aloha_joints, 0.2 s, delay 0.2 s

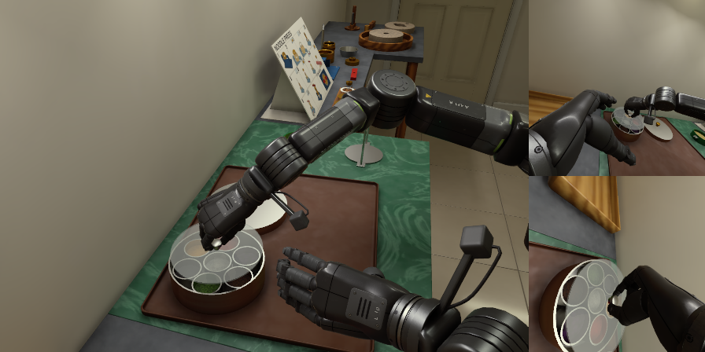R joints 110 18 -107 69 72 -53 17, 694 -92 104, 25 -35 -90, 81 59 0, 7, tips 15 31 124, 15 61 125, 7 45 63, -10 43 56, -22 42 51. L joints 52 36 -10 120 68 -71 61, 501 122 260, 13 -86 -50, -97 0 -24, 96, tips 15 12 123, 21 -106 124, 4 -106 125, -13 -107 122, -28 -104 102. Torso joints 223. Camera 565 547 676, 4 -84 -54, -100 -5 -1
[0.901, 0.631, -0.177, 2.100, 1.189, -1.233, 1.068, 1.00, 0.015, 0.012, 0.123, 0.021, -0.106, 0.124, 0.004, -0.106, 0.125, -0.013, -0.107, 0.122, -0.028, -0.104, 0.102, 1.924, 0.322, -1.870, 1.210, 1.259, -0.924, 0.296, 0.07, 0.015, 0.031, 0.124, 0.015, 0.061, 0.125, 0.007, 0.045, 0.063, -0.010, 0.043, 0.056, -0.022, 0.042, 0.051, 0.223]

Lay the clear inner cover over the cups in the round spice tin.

[0.900, 0.631, -0.177, 2.100, 1.189, -1.232, 1.068, 1.00, 0.015, 0.012, 0.123, 0.021, -0.106, 0.124, 0.004, -0.106, 0.125, -0.013, -0.107, 0.122, -0.028, -0.104, 0.102, 1.921, 0.318, -1.869, 1.204, 1.254, -0.921, 0.299, 0.00, 0.019, 0.063, 0.109, 0.022, 0.028, 0.109, 0.007, 0.044, 0.063, -0.011, 0.042, 0.056, -0.021, 0.041, 0.052, 0.223]
